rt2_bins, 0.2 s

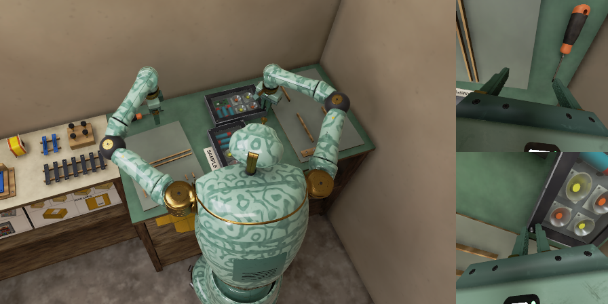R 621 -174 856, 0 1 -100, 67 74 0, 16. L 600 320 908, 0 0 -100, 98 21 0, 90. Base. Camera -387 210 2138, 52 -12 -85, -14 -99 5

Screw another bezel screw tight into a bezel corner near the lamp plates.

0 129 128 128 128 128 218 202 128 128 128 128 128 128 46 128 128 128
